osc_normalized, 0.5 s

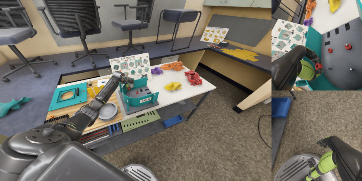R 142 -260 500, 16 70 -69, 54 -65 -53, 96, tips 15 -12 123, 21 106 124, 4 106 125, -13 107 122, -28 104 102. L 609 345 873, 5 17 -98, -97 24 -1, 14, tips 16 -32 124, 24 -59 125, 6 -62 125, -10 -42 56, -22 -42 51. Base. Head 25 44. Camera 95 35 1427, 65 31 -70, 43 -90 0

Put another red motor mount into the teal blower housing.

[0.000, 0.000, 0.000, 0.000, 0.000, 0.000, -1.00, 0.000, 0.000, 0.000, 0.000, 0.000, 0.000, 0.000, 0.000, 0.000, 0.000, 0.000, 0.000, 0.000, 0.000, 0.000, 0.001, -0.005, -0.191, 0.000, 0.000, 0.000, 1.00, 0.000, 0.000, 0.000, 0.000, 0.000, 0.000, 0.000, 0.000, 0.000, 0.000, 0.000, 0.000, 0.000, 0.000, 0.000, 0.000, 0.000, 0.000, 0.000, 0.000]
